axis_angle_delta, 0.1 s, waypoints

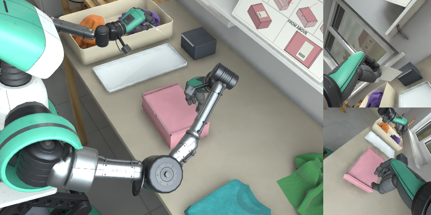R 563 -43 944, -1 0 -100, -7 100 0, 26, tips 15 27 124, 21 68 125, 4 67 125, -12 68 122, -28 70 109. L 596 384 993, 74 31 -59, -61 -4 -79, 0, tips 16 -40 124, 21 -52 125, 4 -51 125, -12 -46 121, -28 -49 109. Base. Camera 57 -855 1871, 31 64 -70, 91 -42 1

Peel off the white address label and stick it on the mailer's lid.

right position: 0.3 -0.3 -0.2; rotation: 0.44 0.34 -0.84 0.7; gripper: 2.5; thumb: 0.0 0.0 0.0; index: 0.0 0.0 0.0; middle: 0.0 0.0 0.0; ring: 0.0 0.0 0.0; little: 0.0 0.0 0.0
left position: -1.0 -6.4 0.0; rotation: -0.71 0.57 0.41 0.2; thumb: 0.0 -0.5 -0.2; index: 0.0 0.4 -0.2; middle: 0.0 0.2 -0.1; ring: 0.0 0.0 0.0; little: 0.0 -0.1 0.0
base: 0.0 0.0 0.0
